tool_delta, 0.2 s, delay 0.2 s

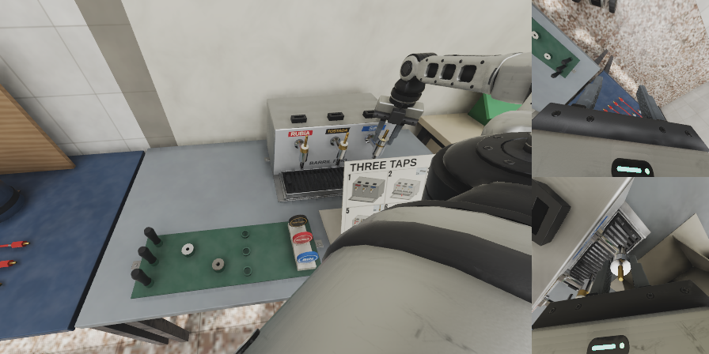R 368 398 536, 0 100 0, 90 0 -43, 31. L -432 186 -89, 0 100 1, -75 0 -66, 61. Base. Head -42 47. Camera 1345, 0 73 68, 100 0 0

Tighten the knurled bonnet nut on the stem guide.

R499499501500500600470 L500500500 B500500500 E501500
